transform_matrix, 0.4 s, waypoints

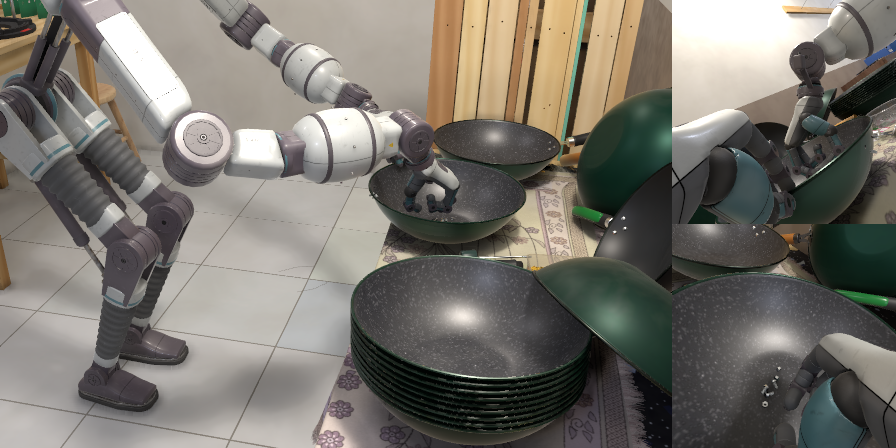R 788 38 600, -24 12 -96, 86 48 -16, 7, tips 24 38 133, 26 78 135, 9 54 93. L 699 195 656, 49 -46 -74, -54 51 -67, 0, tips 22 -54 151, 30 -71 153, 6 -72 154. Base. Camera 923 -1478 1347, -20 87 -46, 97 23 2
right matrix: -0.439 0.865 -0.244 0.788 0.871 0.476 0.120 0.038 0.220 -0.160 -0.962 0.600; gripper: 0.007; thumb: 0.024 0.038 0.133; index: 0.026 0.078 0.135; middle: 0.009 0.054 0.093
left matrix: -0.689 -0.537 0.487 0.699 -0.725 0.508 -0.465 0.195 0.002 -0.673 -0.740 0.656; gripper: 0.000; thumb: 0.022 -0.054 0.151; index: 0.030 -0.071 0.153; middle: 0.006 -0.072 0.154
base: 0.000 0.000 0.000

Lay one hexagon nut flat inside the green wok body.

right matrix: -0.074 0.995 -0.059 0.823 0.954 0.088 0.286 0.041 0.290 -0.035 -0.956 0.583; index: 0.027 0.078 0.135
left matrix: -0.689 -0.536 0.488 0.699 -0.725 0.508 -0.465 0.195 0.002 -0.674 -0.739 0.656; thumb: 0.024 -0.069 0.145; index: 0.030 -0.055 0.146; middle: 0.006 -0.067 0.151
